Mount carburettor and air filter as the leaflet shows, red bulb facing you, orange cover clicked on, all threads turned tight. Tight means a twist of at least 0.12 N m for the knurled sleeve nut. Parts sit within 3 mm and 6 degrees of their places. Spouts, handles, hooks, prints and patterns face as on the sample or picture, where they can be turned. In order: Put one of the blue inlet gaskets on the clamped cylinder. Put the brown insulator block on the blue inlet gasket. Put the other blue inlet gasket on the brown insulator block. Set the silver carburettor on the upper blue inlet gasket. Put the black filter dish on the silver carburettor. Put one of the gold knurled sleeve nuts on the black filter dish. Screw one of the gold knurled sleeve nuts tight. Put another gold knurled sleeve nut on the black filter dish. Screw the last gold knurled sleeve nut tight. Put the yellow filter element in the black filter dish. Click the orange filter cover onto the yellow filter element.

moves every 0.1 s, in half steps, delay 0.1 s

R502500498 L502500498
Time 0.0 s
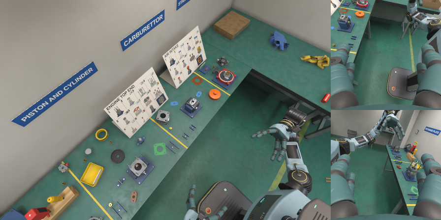C564 R610685293425507435435473571112t519434631i519566631m481566631r481434631e686748324 L537683240555550567581487443112t519566631i519434631m481434631r481566631e516722166

R502494498 L502494498
R502484498e500484500 L502484498e500484502
R502466498e500468500 L502466498e500468500
R502450498e498452500 L502450498e500452502
R502438498e495442503 L503438496e499442506
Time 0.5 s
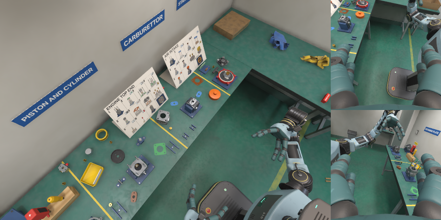C564 R610682294425507434435473571112t519434631i519566631m481566631r481434631e686746325 L537681241555550567581486443112t519566631i519434631m481434631r481566631e516719166

R500438498e495440503 L500438498e498442508
R500440498e498442502 L500440498e499444506
R500444498e500444500 L500444498e500446502
R502446498e500446500 L502444498e500446500
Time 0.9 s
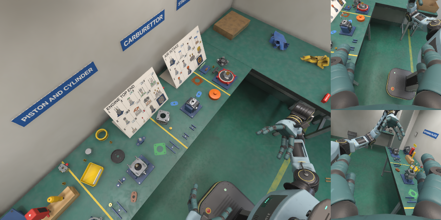C564 R610671293425507434435473571112t519434631i519566631m481566631r481434631e685735325 L537670240555550567581486443112t519566631i519434631m481434631r481566631e516709167

R503448496e500450500 L502448498e500448500
R503450496e500452500 L502450498e500450500
R502450498e500452500 L502450498e500452500
R502458498e502458498 L502458498e501456496
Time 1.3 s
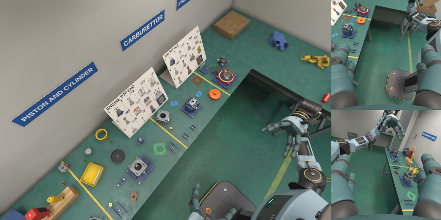C564 R610662293425507434435473571112t519434631i519566631m481566631r481434631e685726325 L537661240555550567581486443112t519566631i519434631m481434631r481566631e516700167

R502472498e503470496 L502472498e500468492
hold
hold
hold
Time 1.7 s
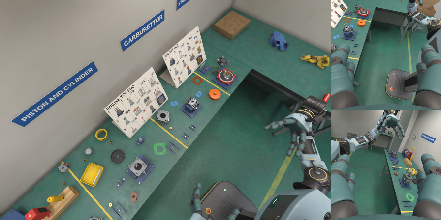C564 R610656293425507435435473571112t519434631i519566631m481566631r481434631e686720324 L537655240555550567581487443112t519566631i519434631m481434631r481566631e516694166

hold
hold
hold
B501498501
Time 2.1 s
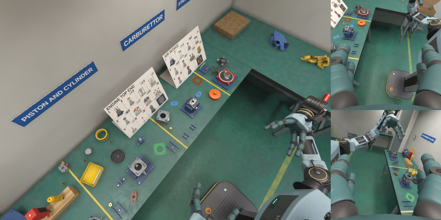C564 R610656293425507434435473571112t519434631i519566631m481566631r481434631e686720324 L537655241555550567581486443112t519566631i519434631m481434631r481566631e516694166

B504493503
L502498500 B508485506
B512477510
B516469513
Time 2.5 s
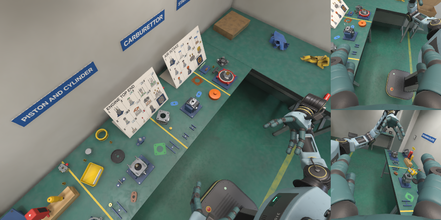C564 R609656295425507434435473571112t519434631i519566631m481566631r481434631e686720328 L538655242555549568582487444112t519566631i519434631m481434631r481566631e518694168

B520462516
B524456518
B527451521
B529447522
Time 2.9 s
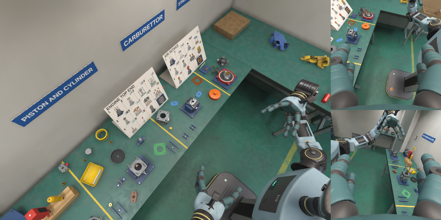C564 R611656315429507430431473567112t519434631i519566631m481566631r481434631e686720348 L543655257551550570584487448112t519566631i519434631m481434631r481566631e525694180

B531444524
B532441525
B533440526
B533440525
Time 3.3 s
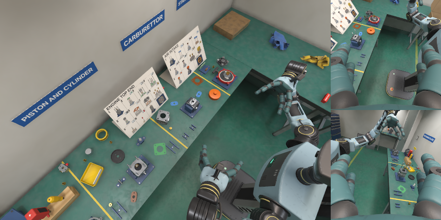C564 R612656340435507425426473562112t519434631i519566631m481566631r481434631e683720377 L547655278546550574588486455112t519566631i519434631m481434631r481566631e536694199

B533441525
B532442525
B530445523
B527449521
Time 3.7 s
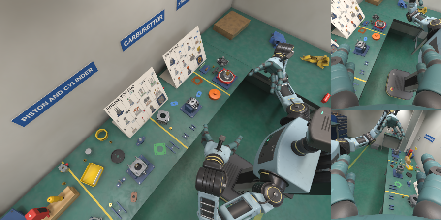C564 R610656366441507420422473556112t519434631i519566631m481566631r481434631e678720409 L551655299540550577591486462112t519566631i519434631m481434631r481566631e545694219

B525455519
B522460517
B518466515
R499498494 B514473512
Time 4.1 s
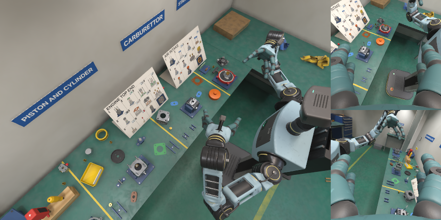C564 R608656384445507417419473552112t519434631i519566631m481566631r481434631e673720433 L553655314536550579593487466112t519566631i519434631m481434631r481566631e551694236

B510481508
B506489504
hold
hold
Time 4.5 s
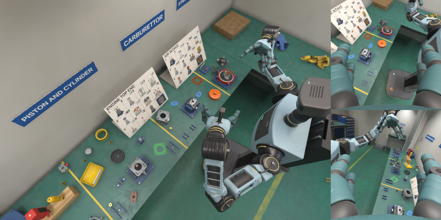C564 R607656393447507415417473550112t519434631i519566631m481566631r481434631e670720444 L553655322534550580594487469112t519566631i519434631m481434631r481566631e554694243

hold
hold
hold
hold
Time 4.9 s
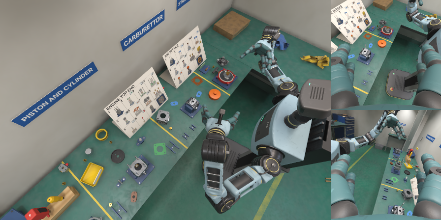C564 R606656392447507416417473550112t519434631i519566631m481566631r481434631e670720444 L553655320534550580594487469112t519566631i519434631m481434631r481566631e554694243

hold
hold
R493522503506502493500t500502500i500498500m500498500r500502500
R483546511513502486500t500512500i500488500m500488500r500512500
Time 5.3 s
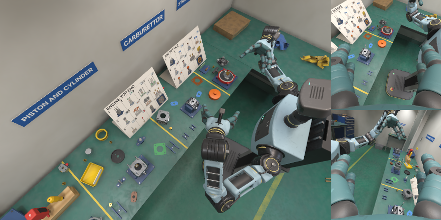C564 R606656392447507416418473550112t519434631i519566631m481566631r481434631e670720444 L553655321534550580594486469112t519566631i519434631m481434631r481566631e554694243

R471574521521504476500
R462592525527504471500t500511500i500489500m500489500r500511500
R457604528530504465500t500511499i500490499m500490499r500510499
R457610528530506465500t500511500i500489500m500489500r500511500
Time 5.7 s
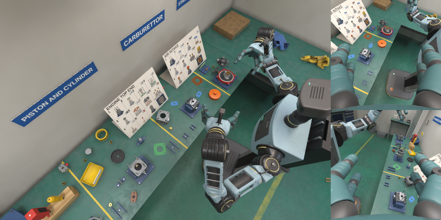C564 R601670396448525419415479548089t519448631i519553632m481553632r481447632e672720444 L553655321534550580594486469112t519566631i519434631m481434631r481566631e554694243

R457610528532506464500t500511500i500489500m500489500r500511500
R457610528532506464500t500512500i500488500m500488500r500512500
R455612529534506464500t500512500i500489500m500489500r500511500
R455614529534506466500t500512500i500489500m500489500r500511500
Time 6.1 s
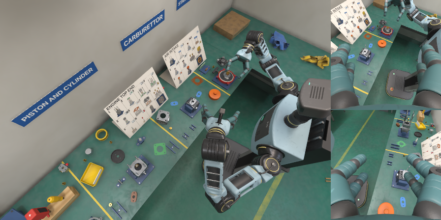C564 R593690401454550427413489548061t519463631i519540631m481540631r481460631e671719444 L553655321534550580594487469112t519566631i519434631m481434631r481566631e554694243

R453614529535504469500t500512500i500488500m500488500r500512500
R453614529537504469500t500505500i500488500m500488500r500512500
R453614527539504471500t500505500i500494500m500494500r500506500
R453616527539504471500i500494500m500494500r500506500
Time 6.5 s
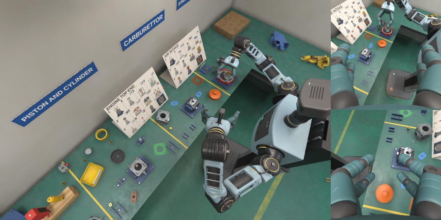C564 R584712407465572440412497548036t519474631i519527632m481527632r481473632e665719444 L553655321534550580594487469112t519566631i519434631m481434631r481566631e554694243

R452616527540504474500t500510497i500487496m500487496r500513496
R451616529540502476500t500502499i500497499m500497499r500503499
R451616529542502476500t500499500i500501500m500501500r500499500
R451618529543500478500
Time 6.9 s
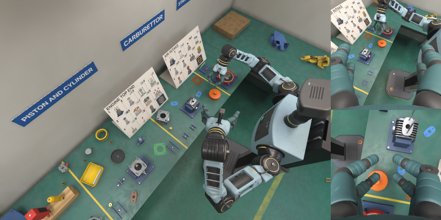C564 R576733413478589459413501549023t519480630i519519630m481519630r481481630e657720442 L553655321534550580594487469112t519566631i519434631m481434631r481566631e554694243

R452618527543500478500t500498501
R452616527543500480500
R456606524539500481500
R461594520534500485500
